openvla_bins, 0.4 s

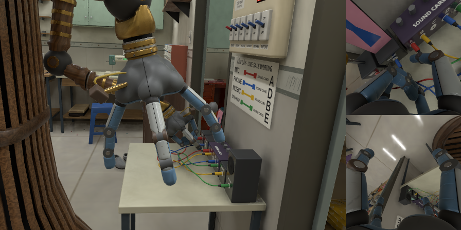R -17 64 523, 21 94 28, -10 -27 96, 195, tips 0 -110 179, 109 0 179, 0 109 179, -109 0 179. L 106 132 1162, 64 75 17, 10 13 -99, 45, tips 0 37 176, -27 0 110, 0 -27 179, 15 0 140. Base. Camera 1248, 4 -96 -26

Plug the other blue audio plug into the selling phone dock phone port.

128 128 128 128 128 128 255 128 128 128 128 128 128 128 128 128 128 128 128 127 128 128 128 128 128 38 128 122 130 128 128 128 128 136 126 128 128 128 128 128 128
